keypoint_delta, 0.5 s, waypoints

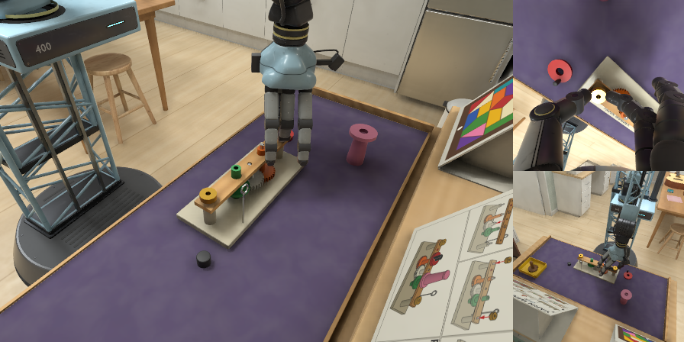R 66 376 576, 0 100 0, 6 0 -100, 23, tips 0 -24 175, 30 97 175, 0 22 177, -30 95 176. Camera 1277, 3 65 76, 100 -4 0

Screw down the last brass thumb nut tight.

R499499500537500491466501509t500499500i500500500m500501500r500501500
